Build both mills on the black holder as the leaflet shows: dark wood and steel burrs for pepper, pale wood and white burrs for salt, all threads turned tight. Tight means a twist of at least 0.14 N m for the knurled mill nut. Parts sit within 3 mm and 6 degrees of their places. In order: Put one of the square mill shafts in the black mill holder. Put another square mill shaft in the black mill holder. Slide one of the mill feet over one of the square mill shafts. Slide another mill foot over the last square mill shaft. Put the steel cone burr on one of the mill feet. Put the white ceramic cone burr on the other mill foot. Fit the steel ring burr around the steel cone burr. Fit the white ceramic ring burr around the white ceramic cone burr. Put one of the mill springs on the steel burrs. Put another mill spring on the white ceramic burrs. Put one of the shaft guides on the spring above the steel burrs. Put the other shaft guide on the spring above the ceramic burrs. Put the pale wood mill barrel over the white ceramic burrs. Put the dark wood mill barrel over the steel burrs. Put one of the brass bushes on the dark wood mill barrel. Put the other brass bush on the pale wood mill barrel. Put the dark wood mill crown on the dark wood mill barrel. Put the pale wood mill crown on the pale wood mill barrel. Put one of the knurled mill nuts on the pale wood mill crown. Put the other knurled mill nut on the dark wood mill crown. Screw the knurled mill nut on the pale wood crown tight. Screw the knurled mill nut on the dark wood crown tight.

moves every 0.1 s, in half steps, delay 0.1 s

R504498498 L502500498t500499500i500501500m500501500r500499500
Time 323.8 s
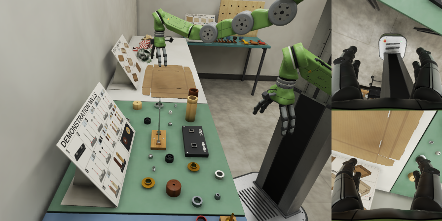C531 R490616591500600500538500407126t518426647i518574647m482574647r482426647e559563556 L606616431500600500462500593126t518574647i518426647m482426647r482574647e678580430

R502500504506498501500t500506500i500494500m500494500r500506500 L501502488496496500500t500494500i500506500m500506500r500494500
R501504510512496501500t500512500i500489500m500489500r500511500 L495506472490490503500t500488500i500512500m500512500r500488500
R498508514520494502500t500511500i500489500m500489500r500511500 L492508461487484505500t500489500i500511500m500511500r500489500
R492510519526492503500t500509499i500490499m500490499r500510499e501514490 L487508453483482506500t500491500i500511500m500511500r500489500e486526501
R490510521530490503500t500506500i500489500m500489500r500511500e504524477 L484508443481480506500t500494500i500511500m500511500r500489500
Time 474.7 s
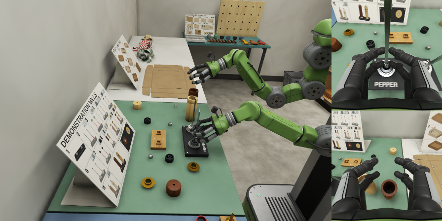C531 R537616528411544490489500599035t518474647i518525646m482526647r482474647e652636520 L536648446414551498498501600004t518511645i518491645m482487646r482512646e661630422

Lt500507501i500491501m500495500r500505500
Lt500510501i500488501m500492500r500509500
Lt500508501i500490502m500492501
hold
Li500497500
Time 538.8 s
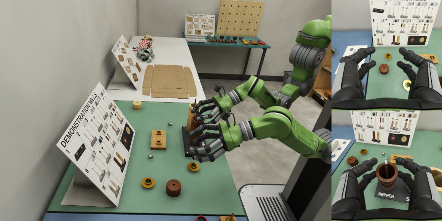C531 R537625446416552483481501598039t518473646i518528646m482531647r482469647e644630495 L526616390410544505506500600051t518534646i518467647m482466646r482534646e648624407

Rt500490500i500509500m500469488r500531488
Rt500486500i500514500m500475490r500525490
Rt500488500i500513500m500478492r500522492
Ri500508500m500480493r500520493
Rm500482494r500518494
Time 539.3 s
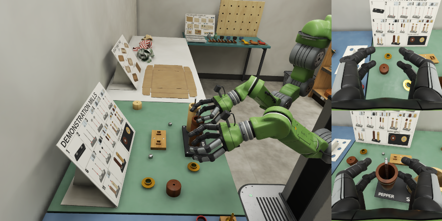C531 R536625446416552483481501598068t518458646i518542646m482532646r482468646e644630495 L526616390410544505506500600051t518534646i518467647m482466646r482534646e648624407

Rm500484495r500516495
Rm500487496r500514496
Rm500489497r500512497
Rm500491498r500509498
Rm500493499r500507499
Rm500495500r500505500
Rm500497500r500503500
Rm500499501r500501501
Rm500501501r500499501
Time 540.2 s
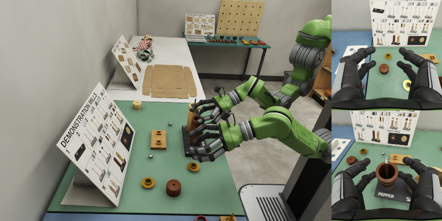C531 R536626446416552484481501598071t518456646i518543646m482533645r482467645e644630495 L526616390410544505506500600051t518534646i518467647m482466646r482534646e648624407

Rm500503501r500497501
Rm500504501r500495501
Rm500507500r500492500
Rm500508500r500492500
hold
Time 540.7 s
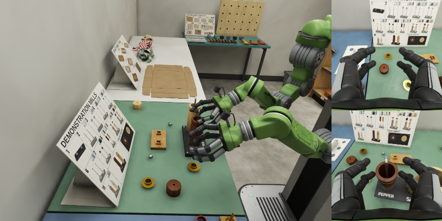C531 R536626446416552484481500598071t518456646i518543646m482538647r482462647e644630495 L526616390410544505506500600051t518534646i518467647m482466646r482534646e648624407

hold
hold
R517486504 L498514500500504498500t500503500i500496500m500497500r500503500
R535474508 L494532497500510498500t500508500i500491500m500491500r500509500
R548462515 L487554491500518496500t500509500i500491500r500509500
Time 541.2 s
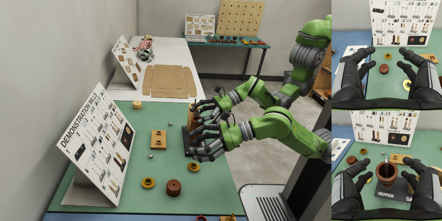C531 R537625446416552484481500598071t518456646i518543646m482543647r482457647e645630496 L526617390411544506507500600053t518535646i518466647m482466646r482534646e647624406

R547450525 L483570490497522494500t500506500
R527436543 L477584488497526492500i500497500
R502428560500502502500 L477590488499526492500
R486424572 L476586486499526492500
R480428577500504502500 L481576488499524494500
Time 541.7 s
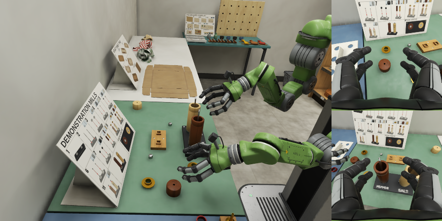C531 R545611454416551483481501598071t518456646i518543646m482543647r482457647e648627499 L520636388416550523527500596070t518543646i518457647m482457646r482543646e641626401

R477436585500504504500 L485556492498518496500
R476452591500504504500 L494538497498512496500
R474474599498504504500 L498516500
R473498603498504504500
R471520602
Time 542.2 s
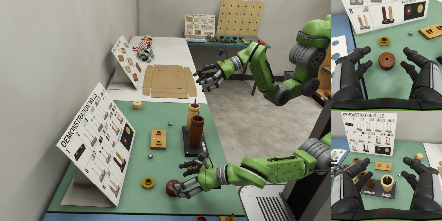C531 R538597477414549486484500599071t518456646i518543646m482543647r482457647e643622504 L517650386423553534541500591070t518543646i518457647m482457646r482543646e635627397

R470532600500502504500
R472538596500504504500
R474538595500504504500
R474538595500504504500
R474538595500504504500 L502498500
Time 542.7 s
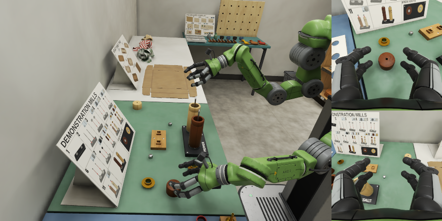C531 R530605502412546487486500599071t518456646i518543646m482543647r482457647e644626512 L517650386423553534540500592070t518543646i518457647m482457646r482543646e635627397

R474538591
R475534585500502504500
R481526566
R489516545500504502500
R496508523
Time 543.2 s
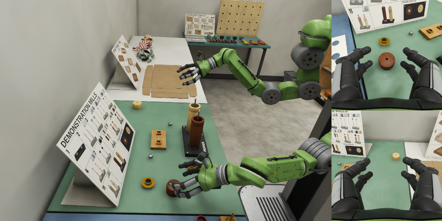C531 R523614525411544488487500599071t518456646i518543646m482543647r482457647e642629518 L517650386423553534540500592070t518543646i518457647m482457646r482543646e635627397

hold
hold
hold
hold
L495510507
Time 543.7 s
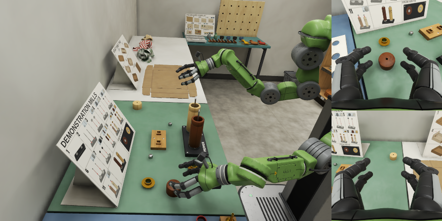C531 R522615528411544490489500599071t518456646i518543646m482543647r482457647e642629519 L517650386422553534540500592070t518543646i518457647m482457646r482543646e635627397

L485522510
L483528510
L485528510t500497500i500503500m500503500r500497500
L487526509t500491500i500508500m500509500r500491500
L489522507t500488500i500512500m500512500r500488500
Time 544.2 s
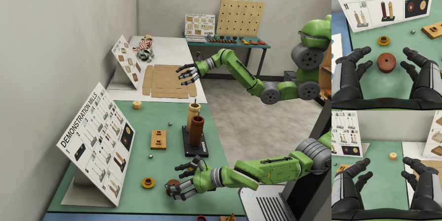C531 R522616527411544490489500599071t518456646i518543646m482543647r482457647e642629519 L513655388423553534540500591069t518543646i518458647m482458646r482542646e632628397

L494512503t500499500i500502500m500502500r500498500
Lt500495499i500508499m500508499r500492499
Lt500490498i500514497m500515497r500485497
Lt500485497i500521495m500521495r500478495
Lm500520495
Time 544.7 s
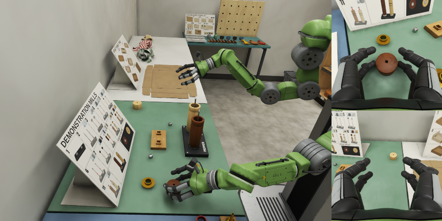C531 R522615528411544490489500599071t518456646i518543646m482543647r482457647e642629519 L511659389423553534540500592043t518530646i518471646m482467646r482533646e631628397

L502496502t500496499i500506499m500518496r500482496
L503484508t500508503i500487504m500504501r500497501
L502472522
L501472550m500506500r500495500
L501482580
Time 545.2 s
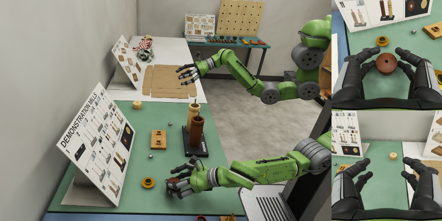C531 R522615527411544490489500599071t518456646i518543646m482543647r482457647e642629519 L511656390423553534540500592036t518527646i518475646m482467647r482533647e632628398

L502490596m500507499r500493499
L502492598m500508499r500492499
L503506584m500509498
L503518562r500491499
L502524534m500510498r500490498
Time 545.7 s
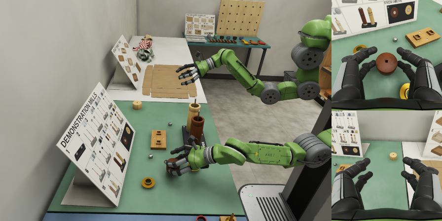C531 R522615528411544490489500599071t518456646i518543646m482543647r482457647e642629519 L511654413422553534540500592042t518529647i518471646m482467647r482533647e635629407

L501522512t500504500i500496500m500507498r500493498
L502514502t500509500i500491500m500500499r500499499
Lt500513500i500486500m500494499r500506499
Li500489500m500492499r500508499
Lm500492500r500508500
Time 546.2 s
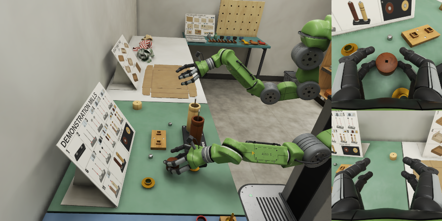C531 R522615528411544490489500599071t518456646i518543646m482543647r482457647e642629519 L511659417422553534540500592059t518538647i518463647m482466646r482534647e636631408

Lm500494500r500506500
hold
hold
hold
hold
L510482497
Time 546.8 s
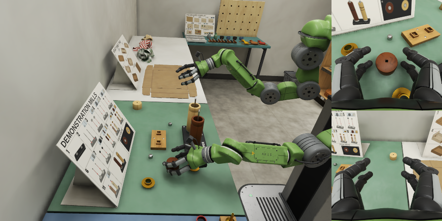C531 R522615528411544490489500599071t518456646i518543646m482543647r482457647e642629519 L511659417423553534540500592070t518543647i518457646m482457646r482543646e636631408

L517466492502500502500i500501500m500501500r500499500
L523444489502498504500t500496500i500506500m500507500r500494500
L521438488503498506500t500498500i500502500m500502500r500498500
L495452472505492513500t500496500i500506500m500505500r500494500
L465484453508488521500t500501500i500499500m500498500r500501500
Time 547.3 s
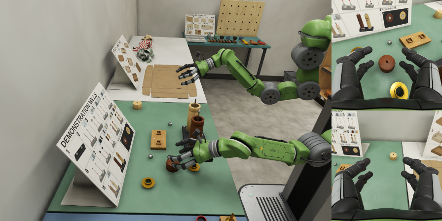C531 R522615528411544490489500599071t518456646i518543646m482543647r482457647e642629519 L515648415420550534539500592064t518540647i518460646m482461646r482540646e640630408

L445512439509486525500i500498500r500502500
L438526432509486525500
L441532434507488523500
L445528439507488523500
L461522454506490517500
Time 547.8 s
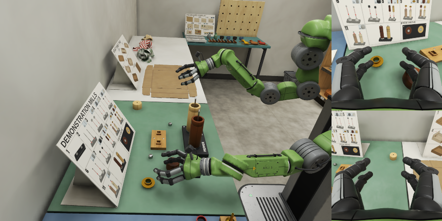C531 R522616527411544490489500599071t518456646i518543646m482543647r482457647e642629519 L500652399409530527529500596066t518541647i518459646m482459646r482541646e633633403

L475516469503492512500
L488506483
hold
L502498500500498502500
hold
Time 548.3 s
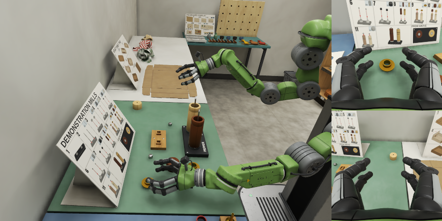C531 R522615528411544490489500599071t518456646i518543646m482543647r482457647e642629519 L495654393406523524524500597066t518541647i518459646m482459646r482541646e628635400

hold
hold
hold
L492510505
L485520510
L483528510
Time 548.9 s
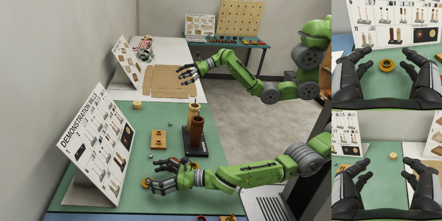C531 R522615528411544490489500599071t518456646i518543646m482543647r482457647e642629519 L494656394405522523524500597066t518541647i518459646m482459646r482541646e627635401

L485530506t500497500i500503500m500503500r500497500
L486528503t500496500i500505500m500505500r500495500
L490522503t500488498i500517498m500517498r500483498
L496512502t500498500i500503500m500503500r500497500
Li500497501m500497501r500503501
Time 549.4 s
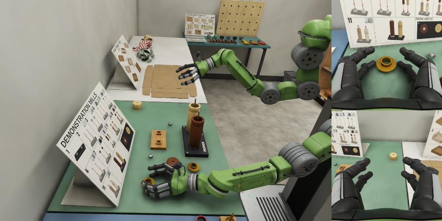C531 R522615528411544490489500599071t518456646i518543646m482543647r482457647e642629519 L489663395405522523524500597048t518533646i518469646m482468646r482531646e623636400

L502500502500500498500i500493501m500493501r500507501
Lt500502500
Lm500495500r500504500
Lr500503500
Lr500503500
L502498500t500497500i500503500m500501500r500498500
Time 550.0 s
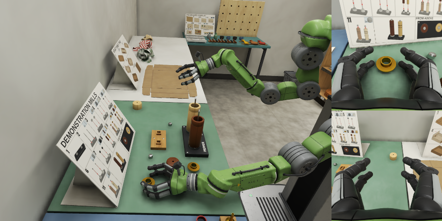C531 R522615528411544490489500599071t518456646i518543646m482543647r482457647e642629519 L489663395405523523524500597059t518537647i518463647m482462646r482538647e622635400

Lt500495500i500505500m500508500r500491500
Lt500495500i500505500m500510500r500490500
Lt500495500i500505500m500505500r500495500
Lt500495500i500505500m500505500r500496500
Lt500498499i500504499m500505499r500495499
Lt500491498i500514496m500516496r500483496
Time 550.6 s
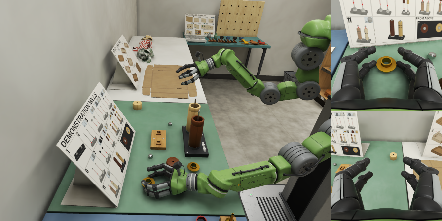C531 R522615528411544490489500599071t518456646i518543646m482543647r482457647e642629519 L489663395405523523524500597045t518530647i518469647m482468647r482531647e622635400

Lt500484495i500524492m500527491r500473491
Lt500485495i500522492m500528491r500472490
Lt500507502i500490503m500503500r500498500
L502494502i500482507m500503501
L504480504500502500500t500511504i500483506m500504501
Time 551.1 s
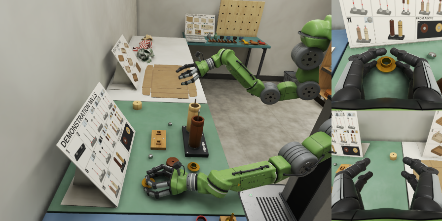C531 R522615528411544490489500599071t518456646i518543646m482543647r482457647e642629519 L489663395405523523524500597012t518517643i518489641m482469646r482529646e622635400

L509460511500504502500m500506500
L521438526500512502500m500507499r500496500
L533426545500520500500m500507499r500495500
L542420554500524500500m500507499
L542418558500526500500m500507498r500493499
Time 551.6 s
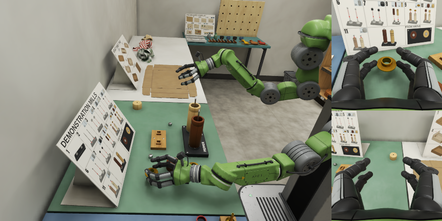C531 R522615527411544490489500599071t518456646i518543646m482543647r482457647e642629519 L493652401408523531531500595039t518528647i518473647m482470647r482531647e626634402

L542416558500526500500m500508498r500492499
L542416558500526502500r500491498
L542416558500528502500m500508498
L543416560500528500500r500490498
L543416560500528500500m500509498r500490498
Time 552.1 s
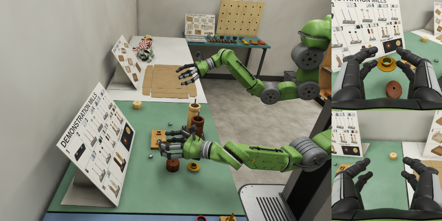C531 R522615528411544490489500599071t518456646i518543646m482543647r482457647e642629519 L504631416416523550551500586039t518528647i518473647m482470647r482531647e631631403

L543418560502528500500r500489498
L545420562502528500500m500510498r500488497
L547426565500528500500
L552440573500528502500r500488497
L557454578500530502500m500511497r500487497
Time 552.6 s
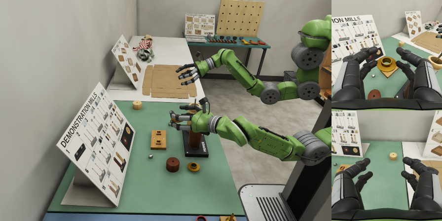C531 R522615528411544490489500599071t518456646i518543646m482543647r482457647e642629519 L516611433430523568570500572039t518528647i518473647m482470647r482530647e630625405

L559472580500530500500m500512497
L556486576500526500500
L545496562502520500500m500513497r500486497
L531500541502514500500r500486496
L516500520m500514497
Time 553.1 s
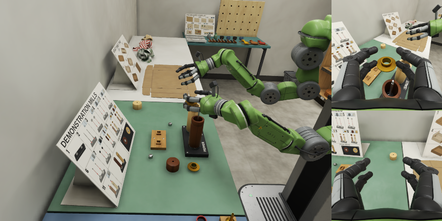C531 R522615528411544490489500599071t518456646i518543646m482543647r482457647e642629519 L530605452447523581584500555039t518528647i518473647m482470647r482530647e633624409

L507500507500504500500r500485496
Lm500515496
Lr500485496
L504498496m500516496r500484496
L512498485
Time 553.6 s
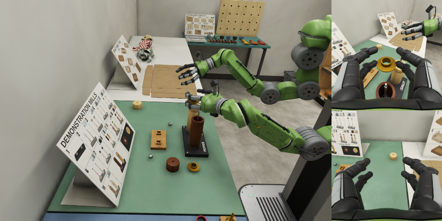C531 R522615528411544490489500599071t518456646i518543646m482543647r482457647e642629519 L531606455450523583586500552039t518528647i518473647m482470647r482530647e633624410

L521500470m500517496
L528506457r500483496
L528514457498500498500
L519528472492500497500m500518496
L507542491487500493500m500518495r500482496
